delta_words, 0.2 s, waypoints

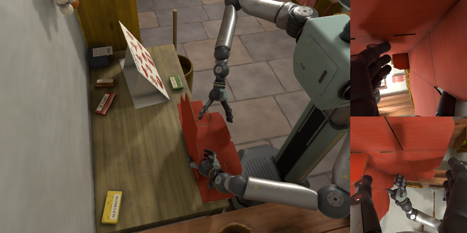R 208 1066 810, -10 69 -72, 99 17 3, 126, tips 0 -77 144, 23 74 146, 0 74 146, -23 74 146. L 113 1078 596, -34 54 77, -94 -19 -29, 63, tips 0 42 145, 23 -39 147, 0 -40 146, -23 -40 146. Base. Camera 1961, 1 79 61, 100 -1 0

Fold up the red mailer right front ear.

R right 35 down 9 away 34 tipnear 4 cw 3 tipleft 2t500501500i500500501m500500500r500500500 L right 5 down 17 away 1 tipnear 1 close 2t500497500i500486501m500500500r500500500 B500500500
